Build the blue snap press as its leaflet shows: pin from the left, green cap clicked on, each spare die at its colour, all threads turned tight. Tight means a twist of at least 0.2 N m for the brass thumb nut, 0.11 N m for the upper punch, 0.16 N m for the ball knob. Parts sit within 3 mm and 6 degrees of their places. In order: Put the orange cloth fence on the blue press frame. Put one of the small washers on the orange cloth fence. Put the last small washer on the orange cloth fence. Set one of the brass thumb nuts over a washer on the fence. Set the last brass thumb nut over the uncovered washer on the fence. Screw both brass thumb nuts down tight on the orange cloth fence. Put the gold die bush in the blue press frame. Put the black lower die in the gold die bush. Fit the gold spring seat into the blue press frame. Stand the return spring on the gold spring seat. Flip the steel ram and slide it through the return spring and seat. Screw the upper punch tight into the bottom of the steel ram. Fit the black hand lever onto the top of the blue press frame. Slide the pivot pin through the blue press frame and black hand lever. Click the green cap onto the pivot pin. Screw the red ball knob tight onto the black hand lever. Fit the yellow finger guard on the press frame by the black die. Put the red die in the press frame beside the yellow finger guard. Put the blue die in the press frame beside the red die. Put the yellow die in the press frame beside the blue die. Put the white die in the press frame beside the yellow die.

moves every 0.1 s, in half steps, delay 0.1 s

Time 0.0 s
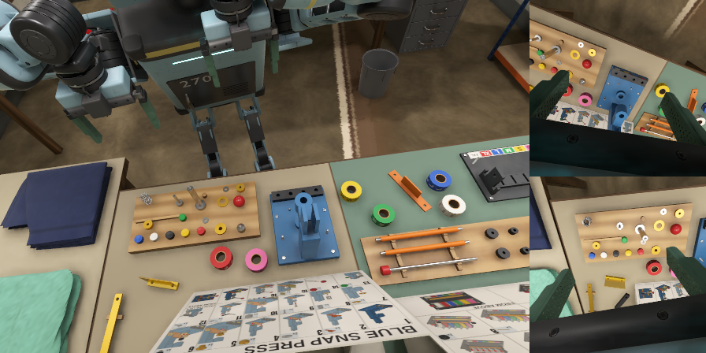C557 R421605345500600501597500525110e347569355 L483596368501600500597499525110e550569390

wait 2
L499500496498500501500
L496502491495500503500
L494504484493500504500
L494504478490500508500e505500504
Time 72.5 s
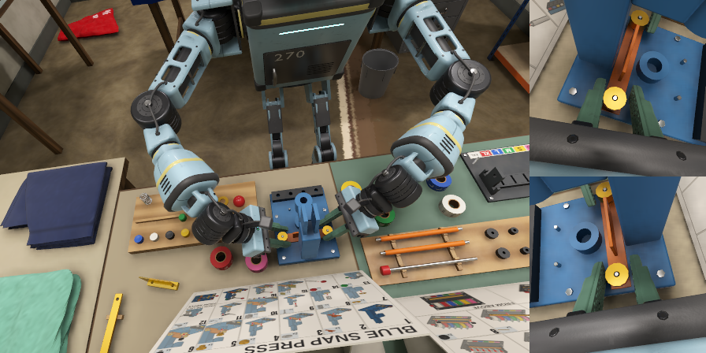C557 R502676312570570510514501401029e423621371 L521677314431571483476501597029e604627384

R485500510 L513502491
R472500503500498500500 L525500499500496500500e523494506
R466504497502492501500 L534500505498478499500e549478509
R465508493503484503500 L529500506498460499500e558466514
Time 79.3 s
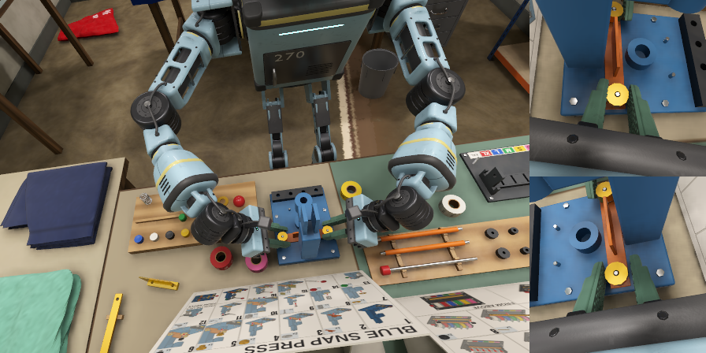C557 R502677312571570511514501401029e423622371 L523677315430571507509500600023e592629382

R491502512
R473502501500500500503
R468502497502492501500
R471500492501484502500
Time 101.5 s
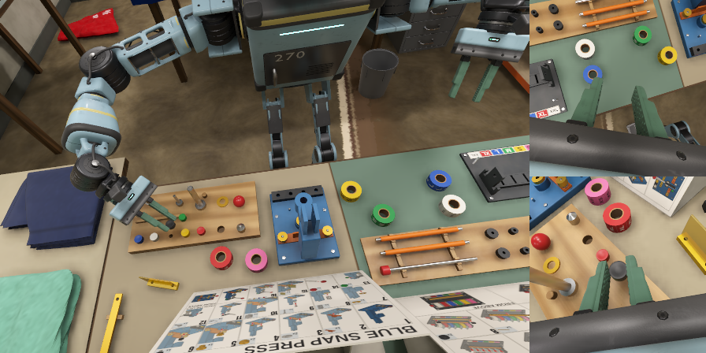C557 R433658318568565465453501411020e380614412 L598619366480585451407499536036e662598443

R612462524502518501500
R614472525502520499500e502484494
R612484524501522498500
R607492525501522498500
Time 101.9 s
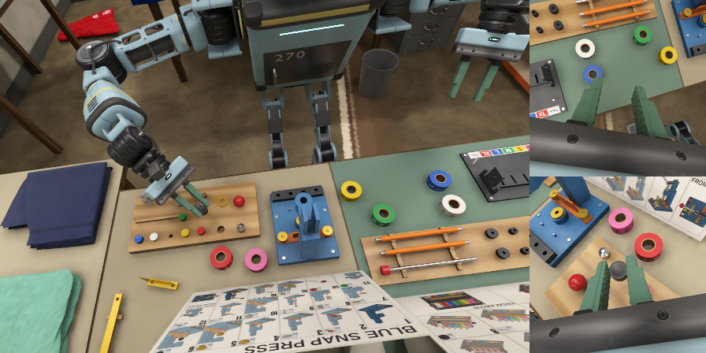C557 R457652323561566456441502419020e380611411 L598619366480585451407499536036e662598443

R605506524501520498500
R603516524501520498500
R603528524501520498500e539530442
R604538522499520498500
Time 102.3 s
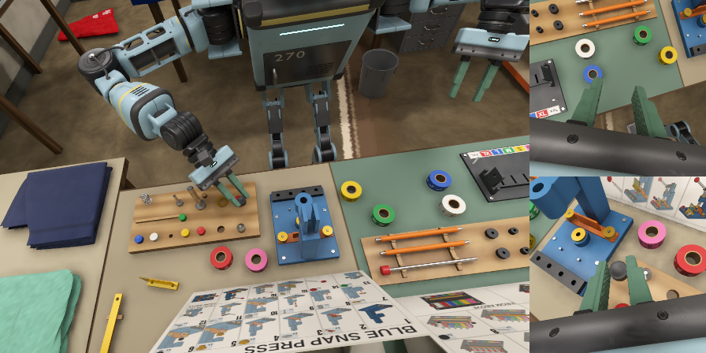C557 R479656328555566448430502429020e386614401 L598619366480585451407499536036e662598443

R604546520499520498500
R603546518499518498500
R586536503499514498500
R561524481
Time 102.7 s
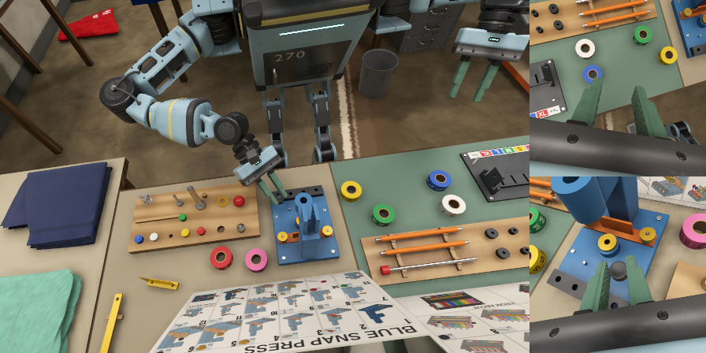C557 R501665331548565441421503439020e400627387 L598619366480585451407499536036e662598443

R533514476500502500500e537508471
R512504487
hold
hold
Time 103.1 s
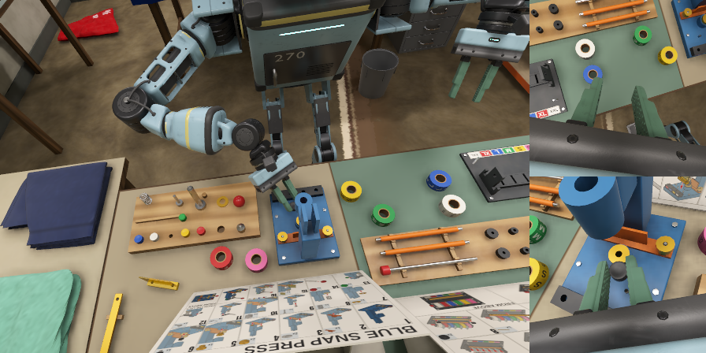C557 R505667328548565440421503439020e405628383 L598619366480585451407499536036e662598443

R501500498
R513502483
R525502468500502500500
R528506466
R519512474
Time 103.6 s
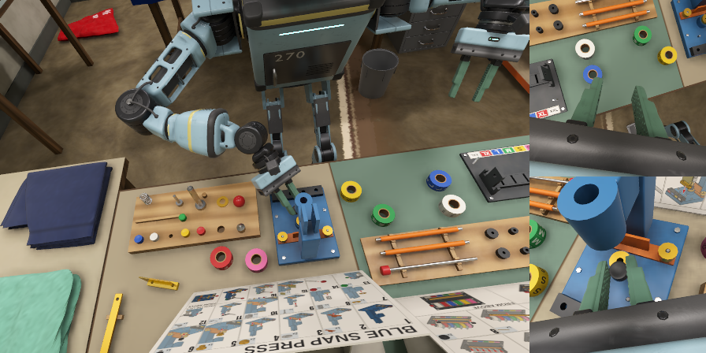C557 R509667324547565440420503440020e410629380 L598619366480585451407499536036e662598443

R510512486
R501508496
R500508500
R500510500
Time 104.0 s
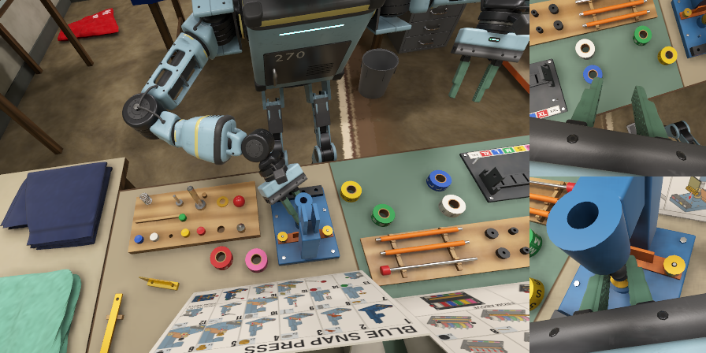C557 R511670321547564440420503440020e412630379 L598619366480585451407499536036e662598443

hold
hold
hold
R499506502
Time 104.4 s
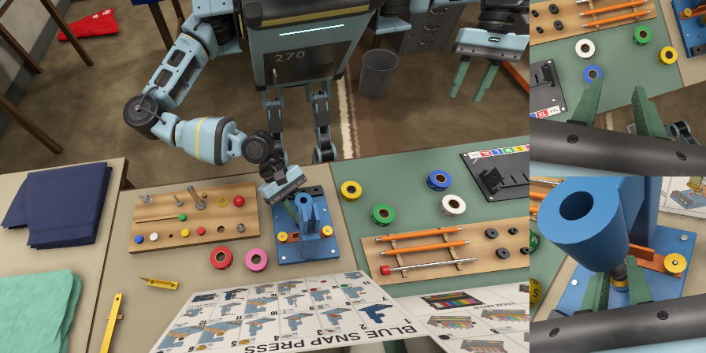C557 R511671321547565440420503440020e412631379 L598619366480585451407499536036e662598443

R499514502
R500512500
R500504500500500500511
R500504500
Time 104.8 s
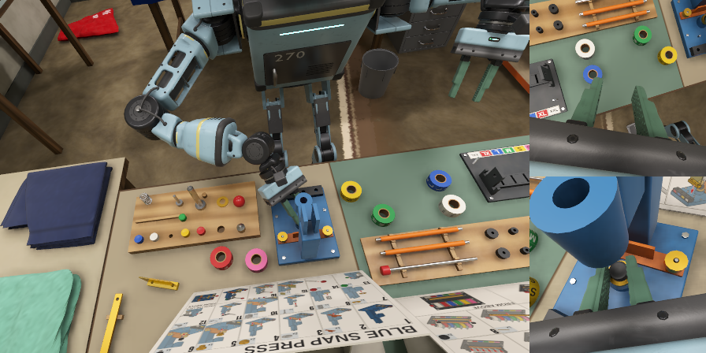C557 R511672321547564440420503440029e412632380 L598619366480585451407499536036e662598443

hold
hold
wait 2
R482492522
R462482541502504501517e458484524
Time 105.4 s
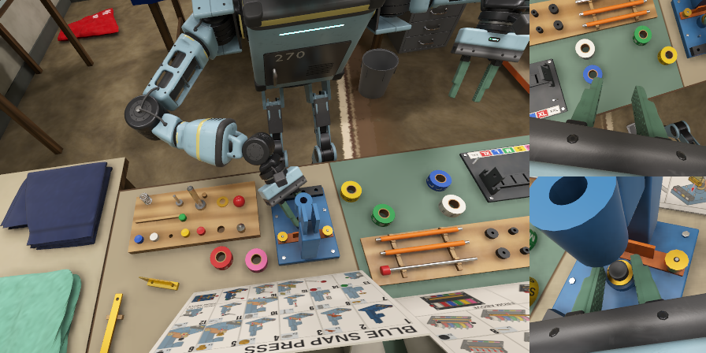C557 R511673322547565440420503440031e410631381 L598619366480585451407499536036e662598443

R440474546516522500500e456474523
R425470538532544498500e469470516
R420470526537558500500e479470507
R423476516535562499500e492474500
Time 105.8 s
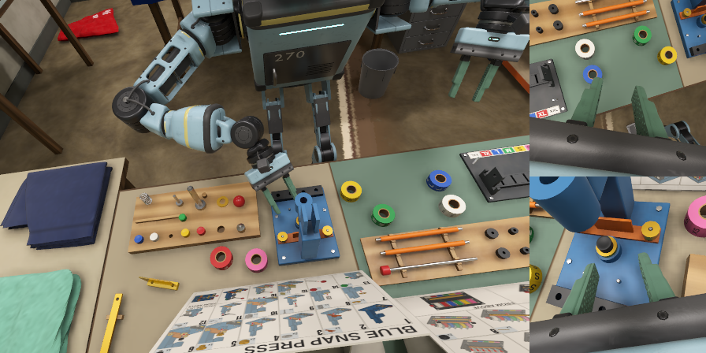C557 R497667331535573441409511460048e403626385 L598619366480585451407499536036e662598443

R426482513533564501500e502480494
R427484511530568504500e505482491
R428488512524568504500e509486490
R428492514519570505500e506488491
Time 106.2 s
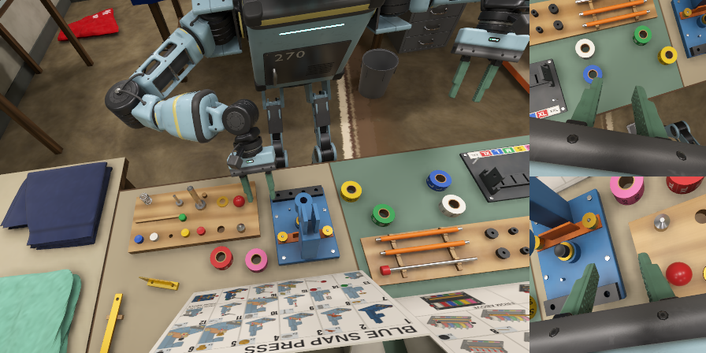C557 R481663334507586450401514510048e403622384 L598619366480585451407499536036e662598443

R424496513516572509500
R420500513512572509500
R417508517507572512500
R417516517505568514500e493484502
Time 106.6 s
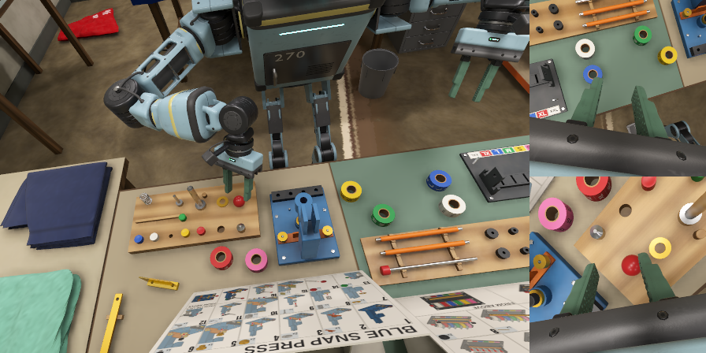C557 R464662337479590463420505559048e403621383 L598619366480585451407499536036e662598443

R441532513501548511500e491472502
R467544506500526506500e496486501
R489532503501510502500
R498512499
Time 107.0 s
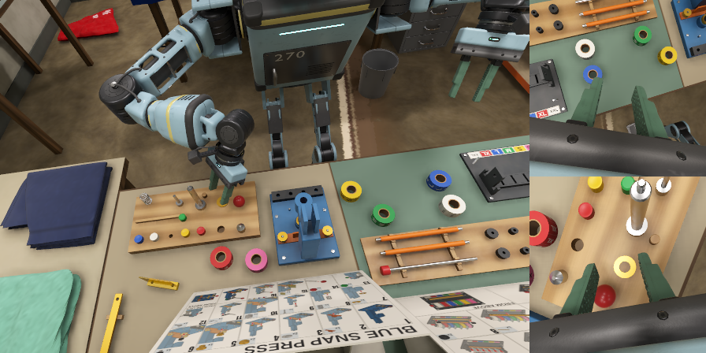C557 R453670339463589473441500581048e402618384 L598619366480585451407499536036e662598443

hold
R500500500
R499502502
R498518501
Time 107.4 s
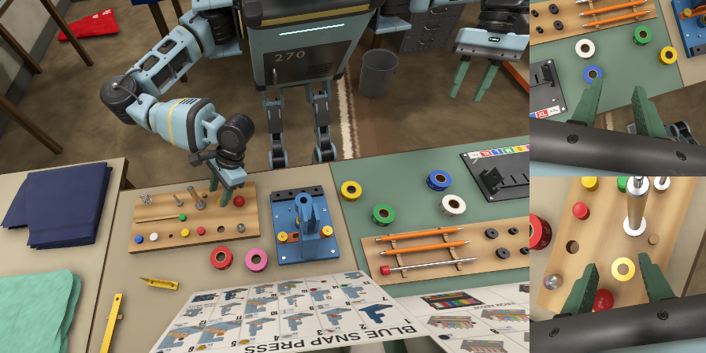C557 R453670339463589473441500581048e402619384 L598619366480585451407499536036e662598443

R495534503
R495540503
R499536502
R502520501
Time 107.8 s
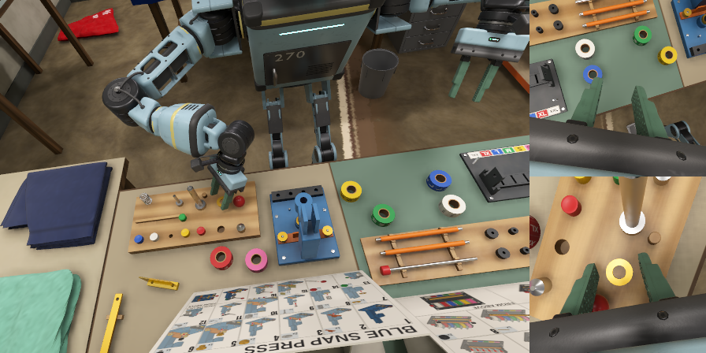C557 R452678340463589473441500581048e402622385 L598619366480585451407499536036e662598443

R500506500
hold
R500500500499500502475
hold
hold
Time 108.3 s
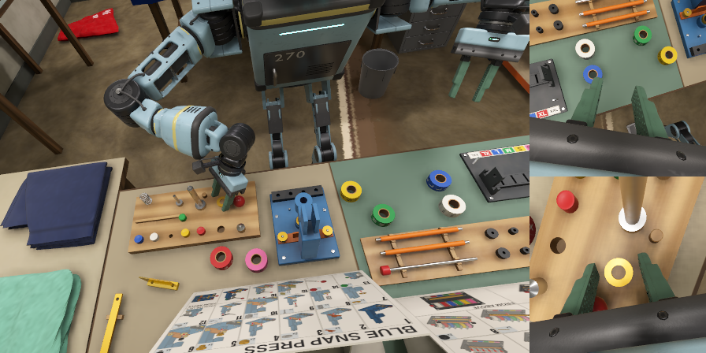C557 R453679340462589473441499581034e402622384 L598619366480585451407499536036e662598443

hold
hold
R500502500500500500491
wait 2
R502476499501498498500
R509450498502492499500
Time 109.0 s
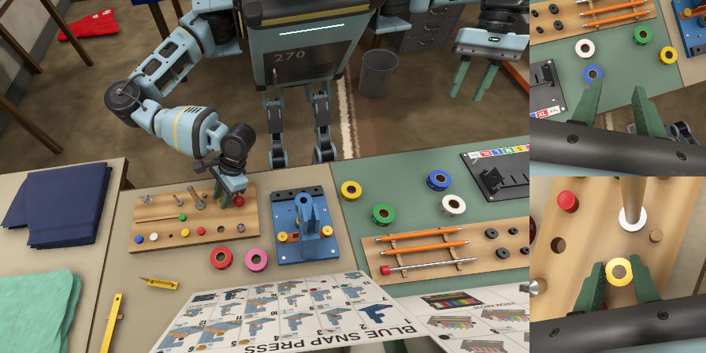C557 R453678340462589473441499581030e402622384 L598619366480585451407499536036e662598443

R531434492507474496500
R558432487510452494500
R569436483510440492500e517464482
R569446483510438494500e515466483
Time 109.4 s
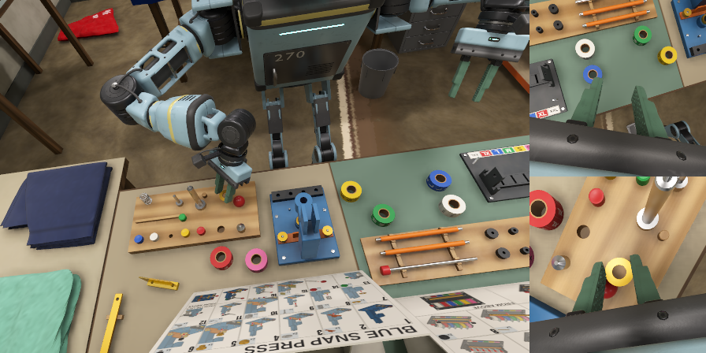C557 R461664338473591469422498563030e404615382 L598619366480585451407499536036e662598443

R566452485508436494500
R566456485504436495500
R566460485502436494500
R568464485499436496500
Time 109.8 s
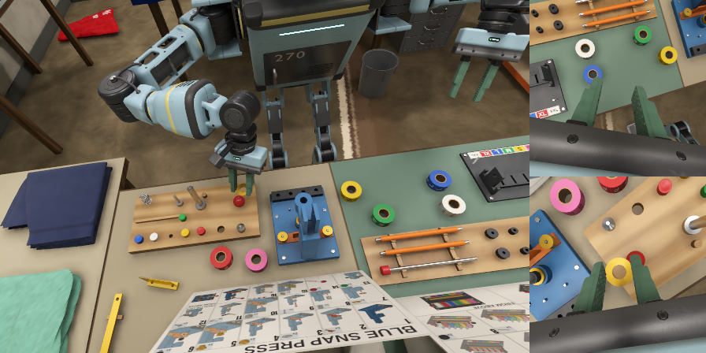C557 R476654334493594465402499520030e408611378 L598619366480585451407499536036e662598443

R571464484495436496500
R575464483491438495500
R580466480488438497500e528488483
R584468481486440496500e534488480
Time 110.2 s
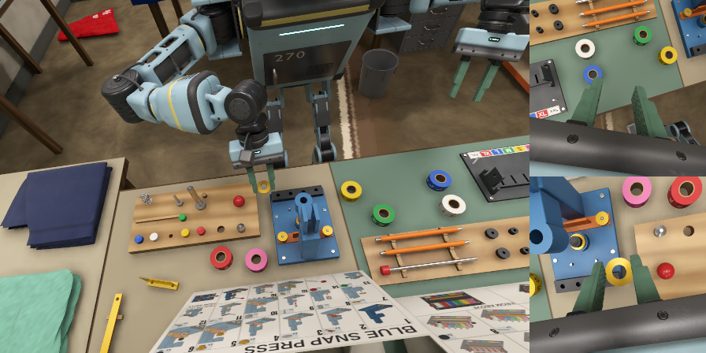C557 R492646331513592463404502472030e413609375 L598619366480585451407499536036e662598443

R573476484488454497500
R555484488490470497500
R529492493494484498500
R509496498
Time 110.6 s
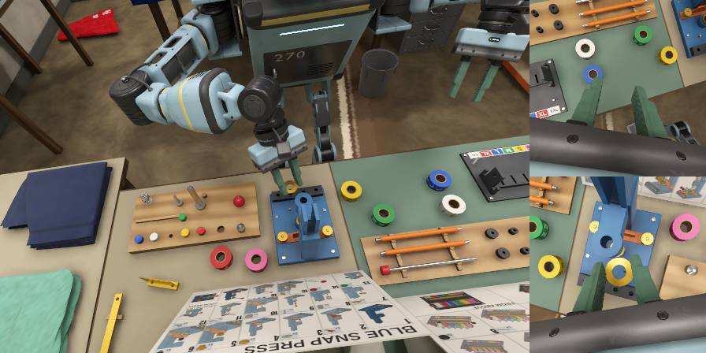C557 R506641328526589462417501444030e419608372 L598619366480585451407499536036e662598443

hold
hold
R513506481
R526514464501500502500
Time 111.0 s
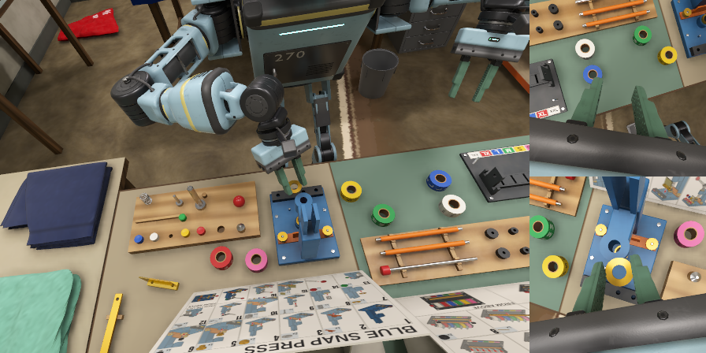C557 R506641327527588462417501444030e421608371 L598619366480585451407499536036e662598443

R526520466
R516520479
R506512491
R501504498498500499512
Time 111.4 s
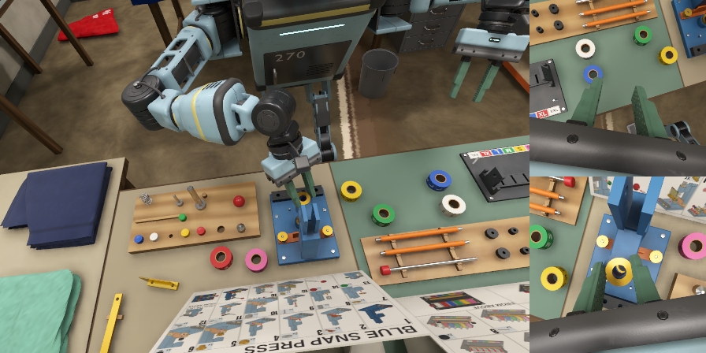C557 R511645321526589462417500444030e426609369 L598619366480585451407499536036e662598443

R498504499500500500500
hold
hold
hold
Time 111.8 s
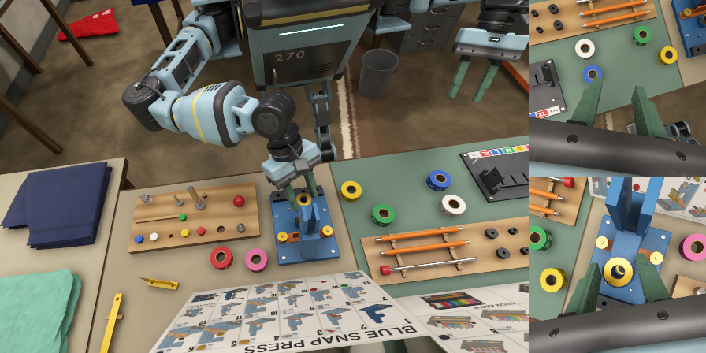C557 R511646321526589462417500444042e426610369 L598619366480585451407499536036e662598443

hold
R488482515500500500496
R470466527
R436468530
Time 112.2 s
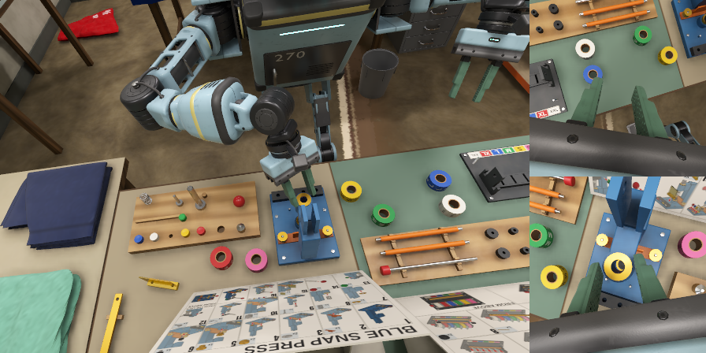C557 R508642324526589462417500444038e422608370 L598619366480585451407499536036e662598443

R406486526
R390496522500498500500e403498559
R385502519
R385504519500498500500
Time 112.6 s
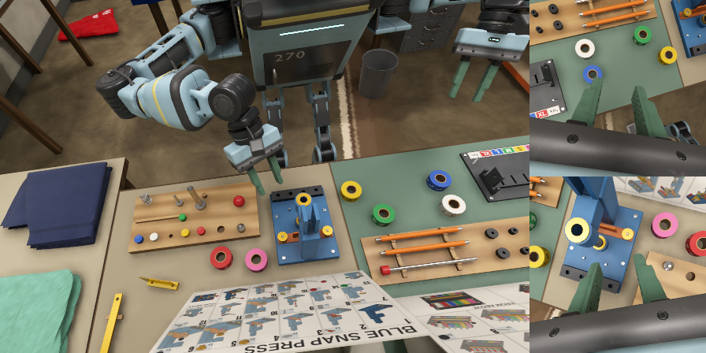C557 R486640329526589462418500443038e403608382 L598619366480585451407499537036e662598443

R388506517
R386510517501500498500
R386512517499500498500
R385516519
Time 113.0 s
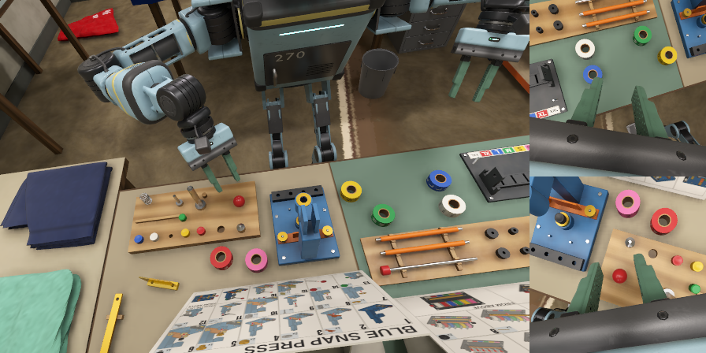C557 R461642333528588461418501442038e386610401 L598619366480585451407499536036e662598443

R389520520
R390524516500498500500
R388528515
R390534518
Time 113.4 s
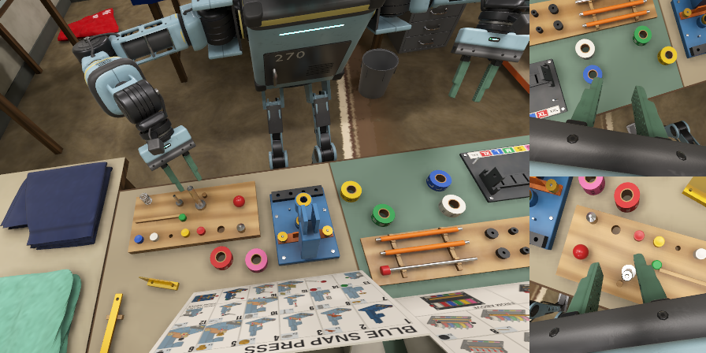C557 R437647336529588461419501442038e377609420 L598619366480585451407499536036e662598443

R390536518498500499500
R392536516
R392538516
R396540515
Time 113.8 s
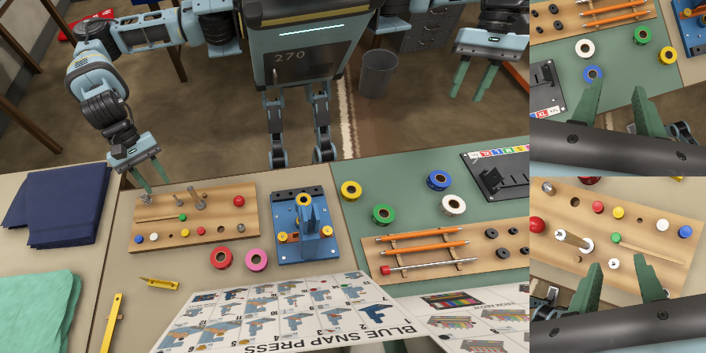C557 R413655340529587460419501442038e373606435 L598619366480585451407499536036e662598443

R405544516500498500500
R437548510e497502518
R472546505e499508504 Le499492502
R492528500
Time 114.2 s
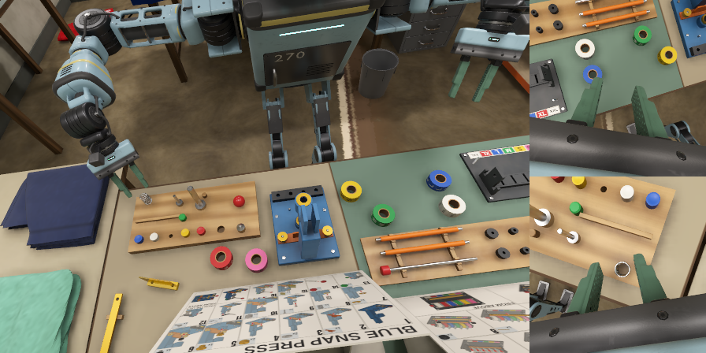C557 R399665342530587461419501441038e373606440 L598619366480585451407499536036e662598443

R498510499
hold
hold
R504516499
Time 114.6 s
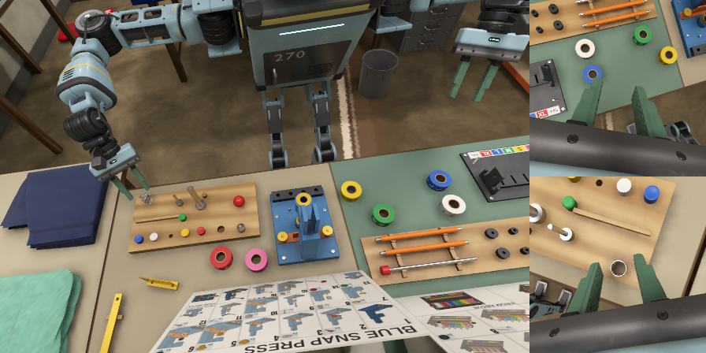C557 R398666342530587460419501441038e373606440 L598619366480585451407499536036e662597443

R506534500
R504540499
R501532498
R500518500
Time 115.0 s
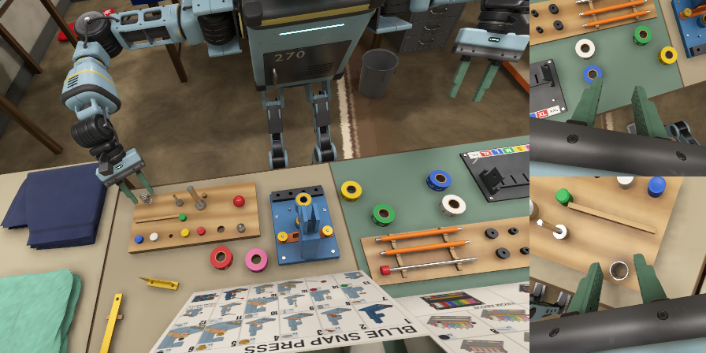C557 R399673342530587461419501441038e373607438 L598619366480585451407499536036e662597443

hold
R500500500
R500500500500500500476
hold
hold
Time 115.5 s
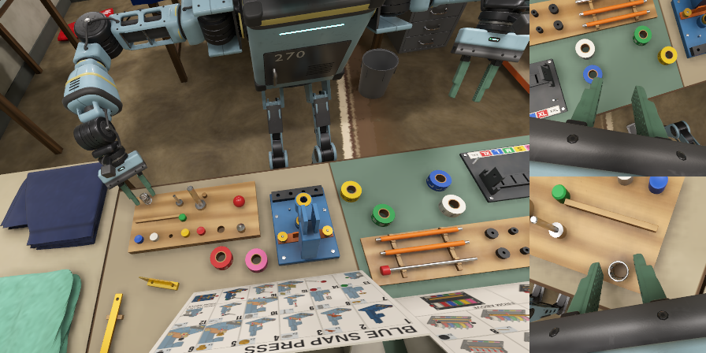C557 R399674342530587460419501441024e373607438 L598619366480585451407499536036e662597443

hold
hold
hold
R506472502
R518444503
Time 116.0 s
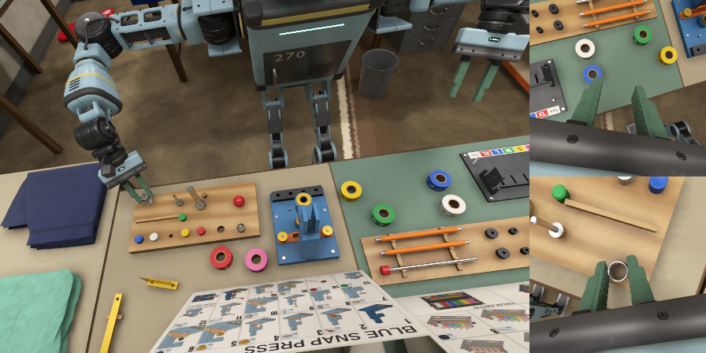C557 R400672342530587460419501441023e373606439 L598619366480585451407499536036e662597443

R552436506500502500500
R589442508
R609446509500502500500
R613448510501502498500
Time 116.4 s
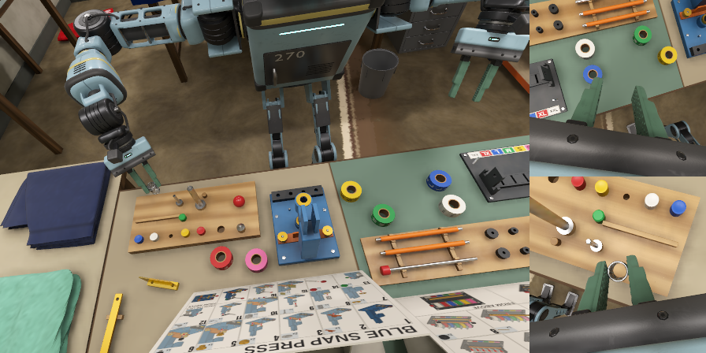C557 R416659344529587460419500442023e373606438 L598619366480585451407499536036e662597443

R613450510501502498500
R614452506501502498500
R616456500501504498500
R616460494e525510407
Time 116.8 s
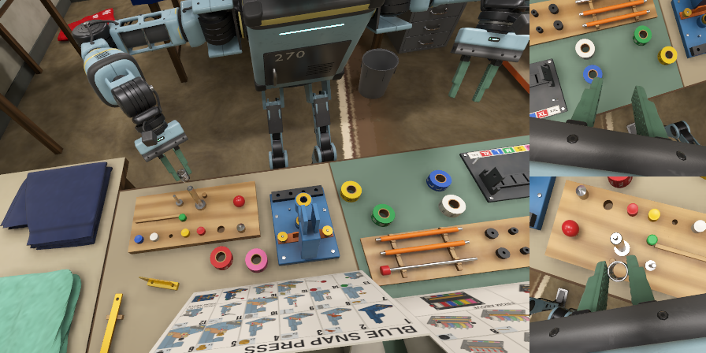C557 R441648345528587460417501444023e375608426 L598619366480585451407499536036e662597443

R617464488500502500500e540506393
R619466482500502500500e552504384
R619474474501504498500e562502384
R619478468
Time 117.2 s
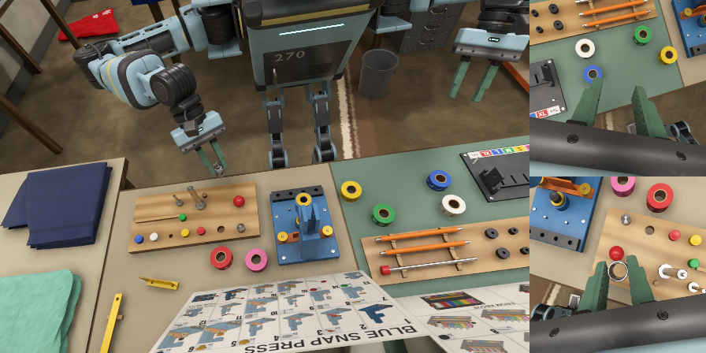C557 R466641342528587459416501446023e386609402 L598619366480585451407499536036e662597443

R618484464500502500500
R616486461500502500500
R614486461500504500500e596490414
R608488461e598486427
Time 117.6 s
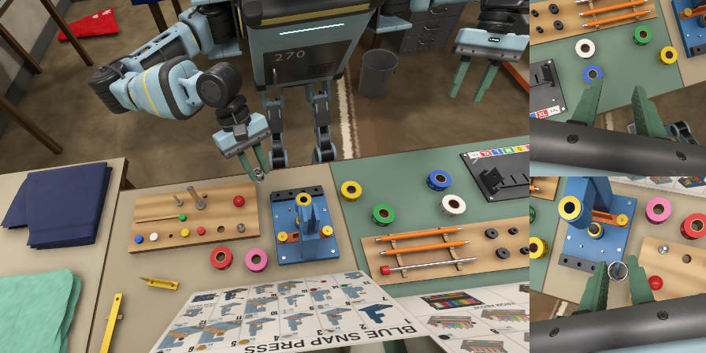C557 R492638333527588460415502448023e406608380 L598619366480585451407499536036e662597443

R589488468e585488446
R564490478
R532496490
hold
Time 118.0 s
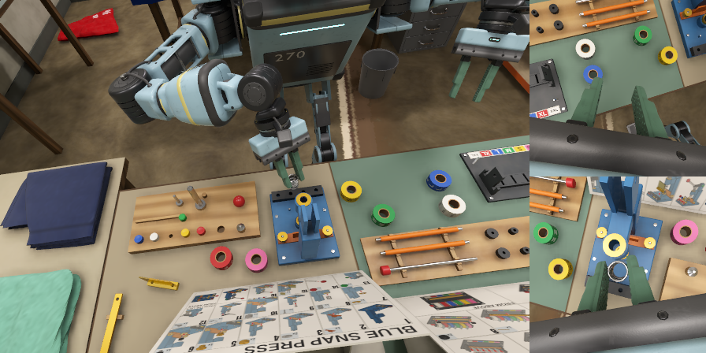C557 R507636328526587459415501448023e420606371 L598619366480585451407499536036e662597443

R500500500
hold
R503500497
R511504482
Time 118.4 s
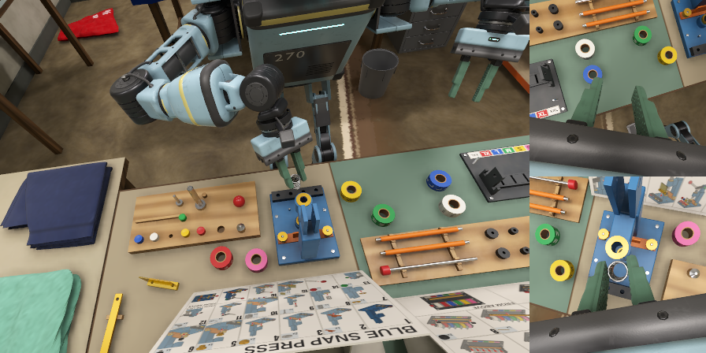C557 R507636328527587459415502448023e420606371 L598619366480585451407499536036e662597443

R519508468
R520514466498502499500
R516516473
R508512488
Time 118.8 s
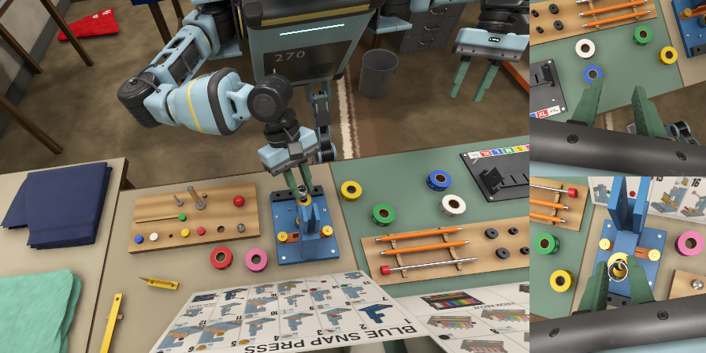C557 R511639322526587459414501449023e425608369 L598619366480585451407499536036e662598443

R501506496
R500504500
R500502500500500500513
hold
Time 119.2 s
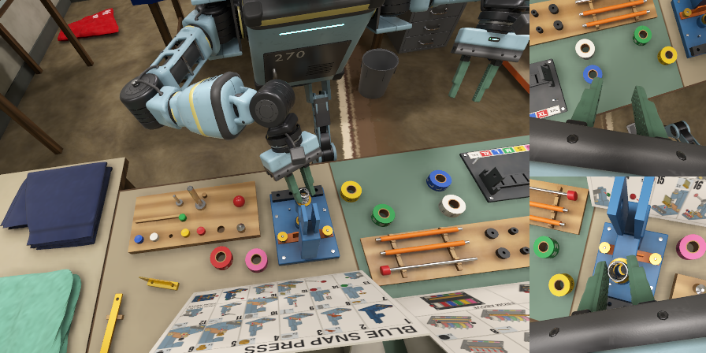C557 R511640321526587458414501449028e425608369 L598619366480585451407499536036e662597443

hold
hold
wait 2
R487482517
R470468533500498500500
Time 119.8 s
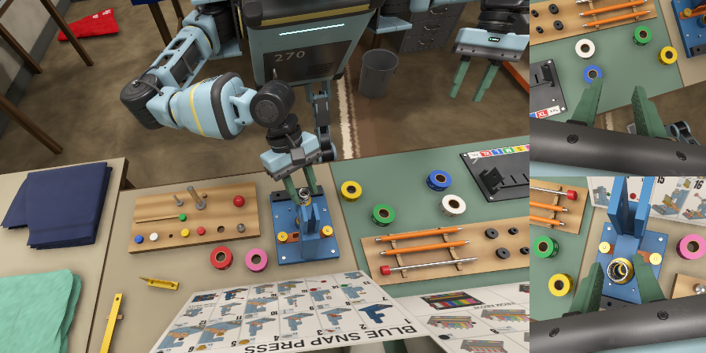C557 R510639323526587458414501448036e424608370 L598619366480585451407499536036e662598443

R440468538497492495500
R414482535495486488500
R398494526492480485500
R393502521490476483500e382518599
